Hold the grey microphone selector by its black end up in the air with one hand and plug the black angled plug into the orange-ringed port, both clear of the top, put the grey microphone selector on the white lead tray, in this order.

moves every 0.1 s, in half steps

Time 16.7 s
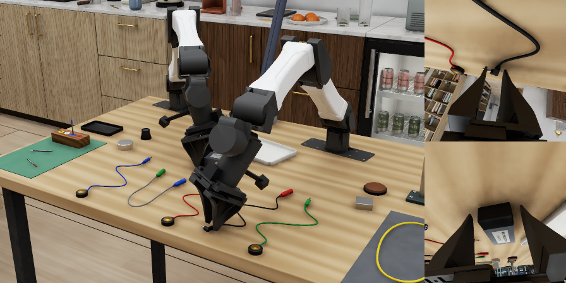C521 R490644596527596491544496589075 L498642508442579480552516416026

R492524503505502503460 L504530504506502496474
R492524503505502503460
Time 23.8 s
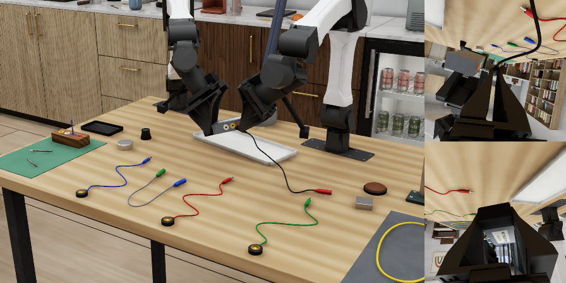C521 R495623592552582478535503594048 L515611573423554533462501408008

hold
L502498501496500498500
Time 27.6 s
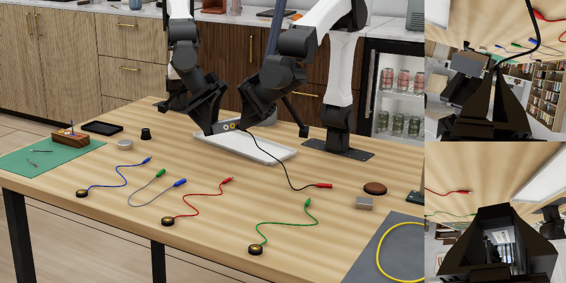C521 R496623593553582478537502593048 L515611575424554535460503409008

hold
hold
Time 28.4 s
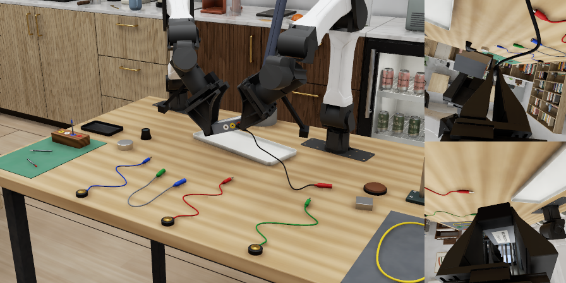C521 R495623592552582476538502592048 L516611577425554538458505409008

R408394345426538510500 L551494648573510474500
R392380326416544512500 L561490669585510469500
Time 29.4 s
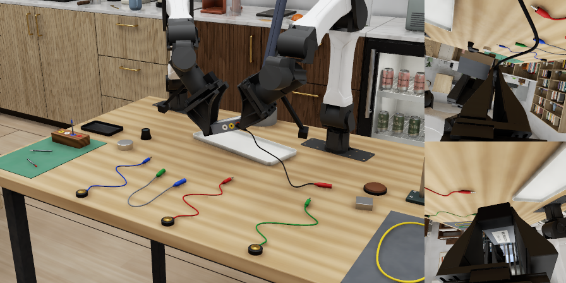C521 R495623591552582475541502591048 L516611578425553539456504410008

R435412383439520510500 L541496612558506478500
R456428409450512506500 L531498585545504482500
R475440438462506504500 L521498557530500488500
R495454466474498498500 L513496529517498493500
R511464496487492496500 L503494499503496499500
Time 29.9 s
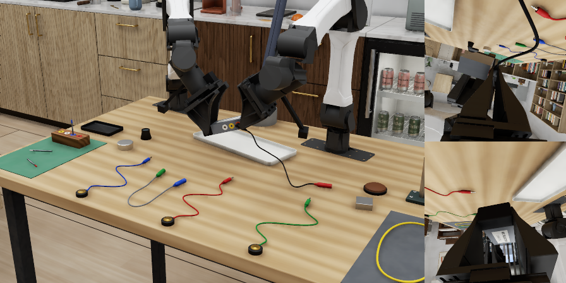C521 R495623592552582476539502592048 L516611578425553539456503410008

R523472521497488492500 L494490477492494503500
R519470512495492493500 L496492485495494502500
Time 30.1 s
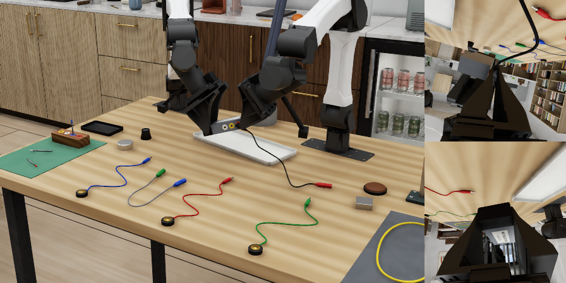C521 R495623592553582476538502592048 L516611577424553538457503410008

R513466497489496495500 L500494500501496498500
R505466494 L500494504503498499500
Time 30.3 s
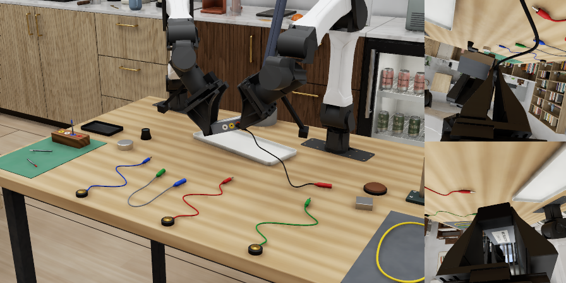C521 R496623592553582477538502593048 L516611577424553538457503410008

hold
hold
hold
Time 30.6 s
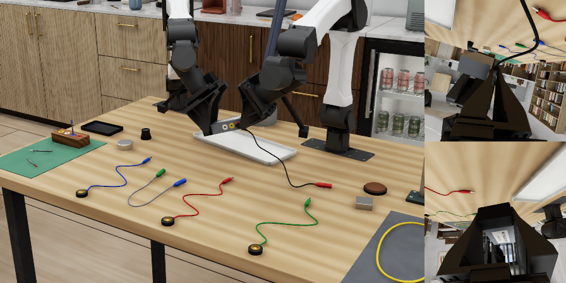C521 R495623592553582477538502592048 L516611577424553538457504410008

L501494503500498500510
L501494503500498500505
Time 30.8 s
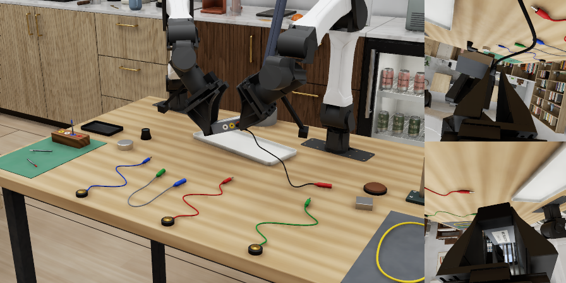C521 R496623592553582477538501593048 L515611577424553538458503410016

hold
R506466492
hold
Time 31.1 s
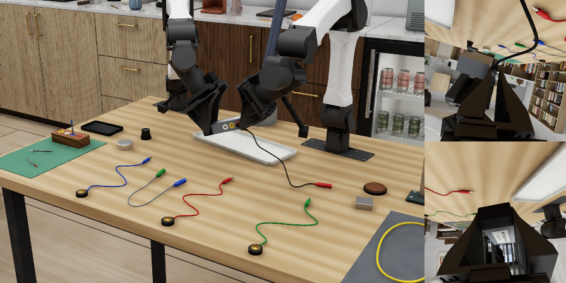C521 R496623592553582477538501593048 L515611577424553538458504409013

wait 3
L511474496499500502500
L520456487
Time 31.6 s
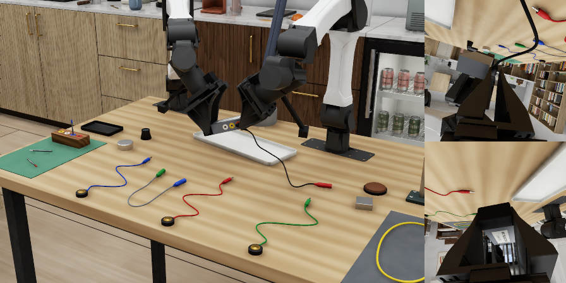C521 R496623592553582477538501593048 L516611577424553538458504409013

L524448474498498504500
R505466494488500496500 L525448463495494506500
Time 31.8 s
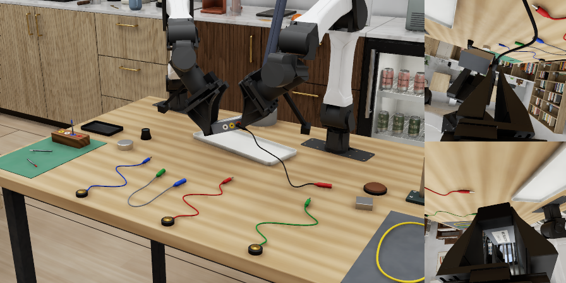C521 R496623592553582477538501593048 L517608575424553536459503409013

R509472504495512502500 L524462470495492506500
R515476519500526509500 L521476484497494505500
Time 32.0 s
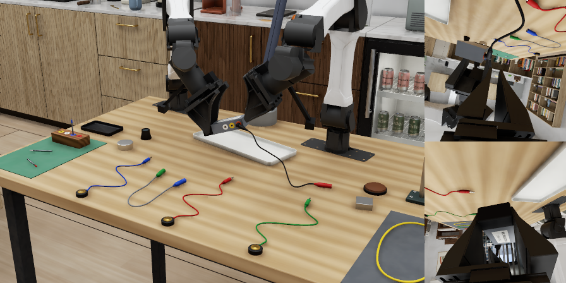C521 R496623593553582477538501592048 L519605571422553533461500408013

R527480545506540514500 L514480494
R545482567511548519500
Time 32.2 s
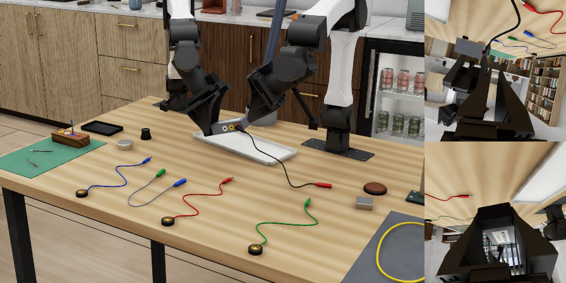C521 R497624596549584477544499590048 L521605571422553532463501407013

R557482588510554521500
R560484599507558521500 L500478500496500507500
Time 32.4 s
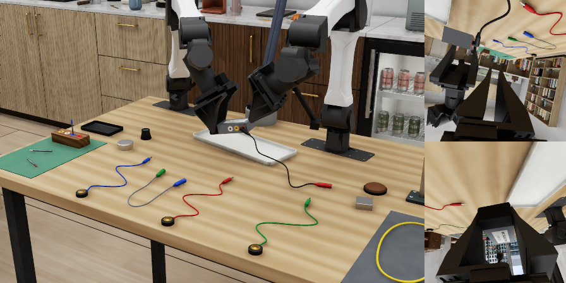C521 R501625603542588478552497586048 L521605571422553532463501407013

R558488607501560521500 L498478499
R556496608496558518500
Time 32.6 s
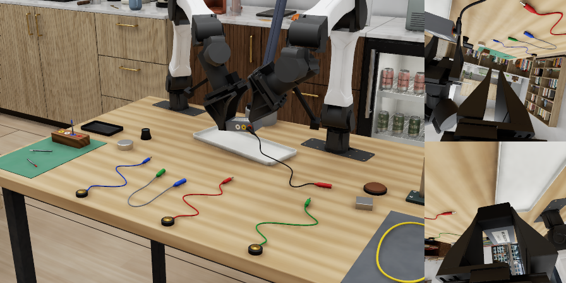C521 R506626613535591478560496580048 L521605571422553532463501407013

R547512595489548513500
R534532575488536510500
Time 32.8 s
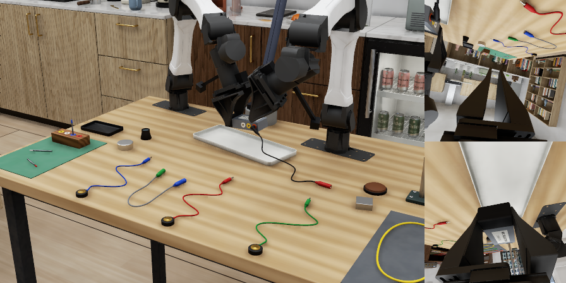C521 R511627623528593476567499574048 L521604571422553532463501407013

R517558546492526507500
R503578521496518507500
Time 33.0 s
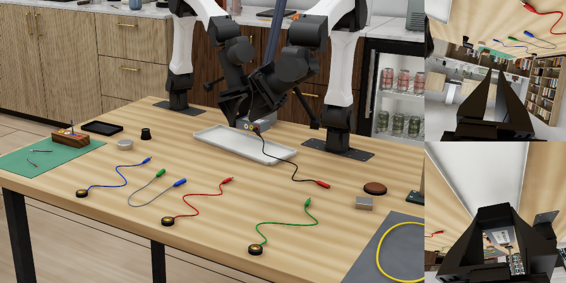C521 R513632631523594476571500570048 L521604571422553532463501407013

R497572501498514504500
R499558488
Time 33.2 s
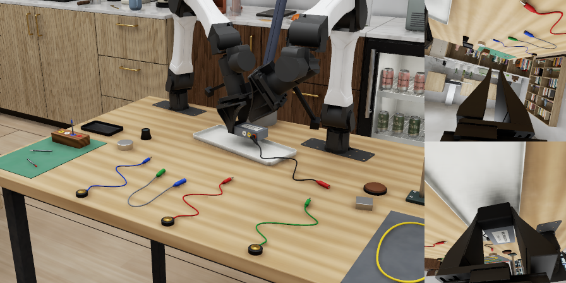C521 R512637633520595477573501568048 L521604571422553532463501407013

R502548483
R503540486494504499500
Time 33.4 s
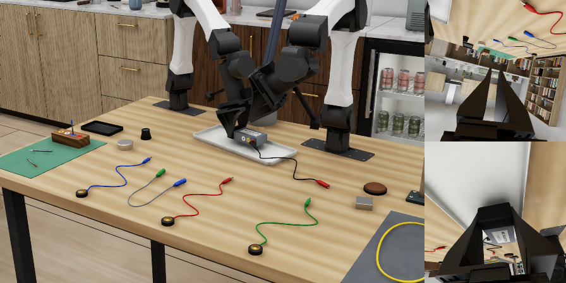C521 R512641633520595477574501567048 L521604571422553532463501407013

R500534491496504500500
R499530493499504502500
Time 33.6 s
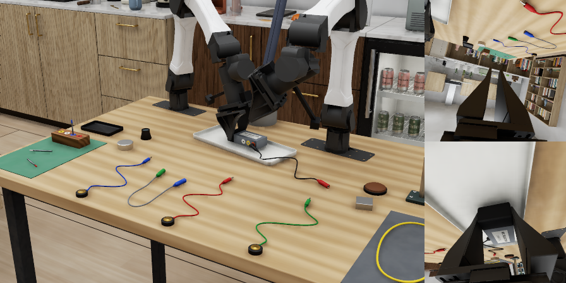C521 R512643633520595476574501567048 L521604571422553532463501407013

hold
R498526495
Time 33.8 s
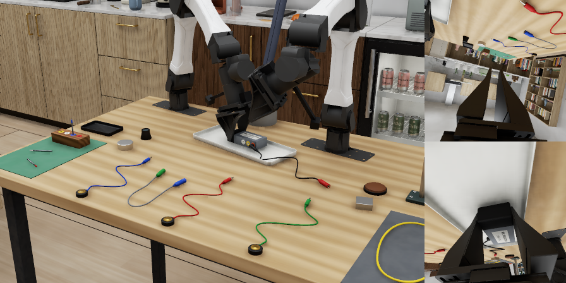C521 R512643633520595476575501567048 L521604571422553532463501407013

hold
hold
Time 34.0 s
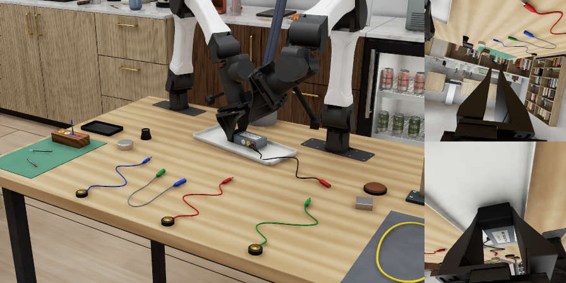C521 R512643633520595476575501567048 L521604571422553532463501407013

hold
hold
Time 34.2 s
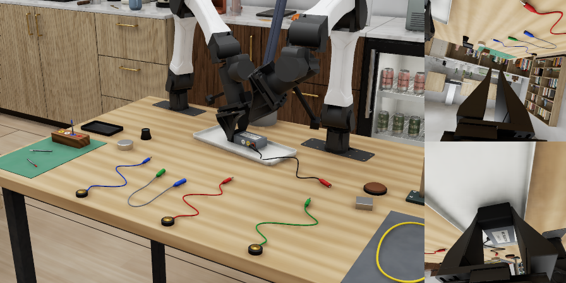C521 R512643633520595476575501566048 L521604571422553532463501407013

hold
hold
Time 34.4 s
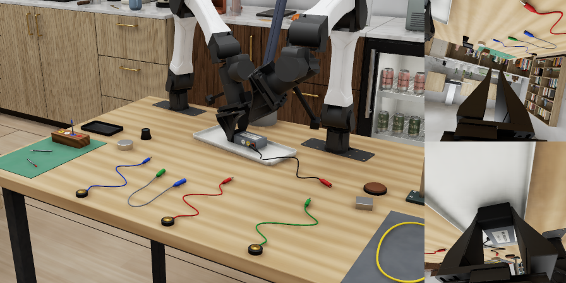C521 R512643633520595476575501566048 L521604571422553532463501407013

hold
hold
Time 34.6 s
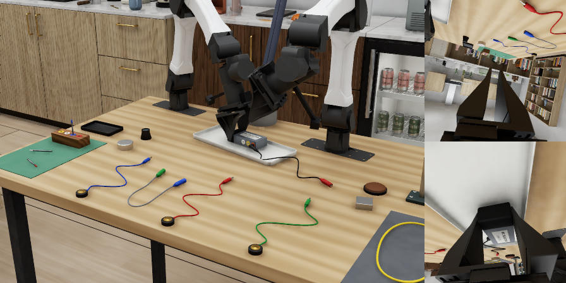C521 R512643633520595476575501566048 L521604571422553532463501407013

R498524495499502502516
hold
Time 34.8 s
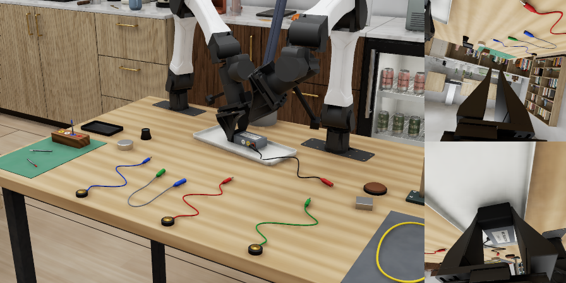C521 R512643633520595476575501566056 L521604571422553532463501407013

R497524496
hold
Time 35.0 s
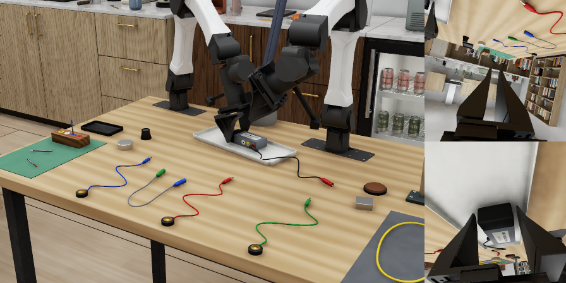C521 R512644632520595475575501566064 L521604571422553532463501407013

R496516500
R490482511504500504500
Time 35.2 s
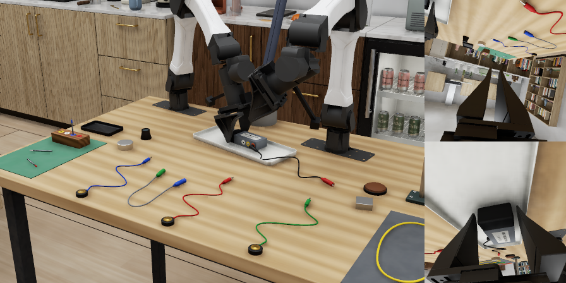C521 R512644632520595475575501566064 L521604571422553532463501407013

R484438523506500505500
R482394522
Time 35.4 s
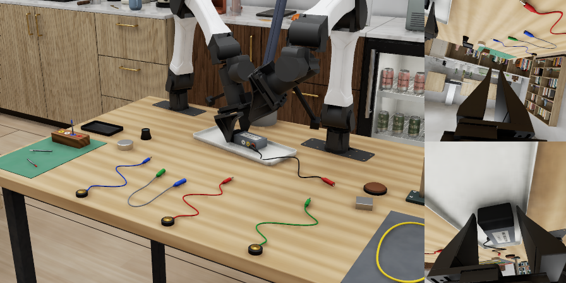C521 R512643633520595477575501567064 L521604571422553532463501407013

R483354512499500502500
R490348497490500497500 L498482499
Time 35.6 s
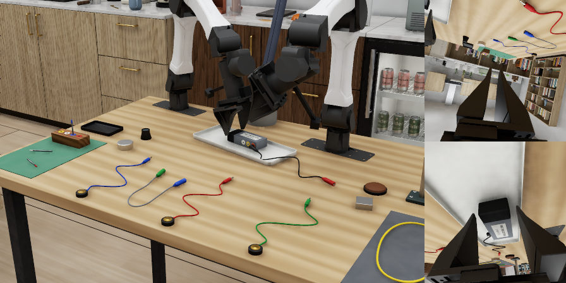C521 R511636634519596478575501567064 L521604571422553532463501407013

R490372497490500497500
R487416507496500500500
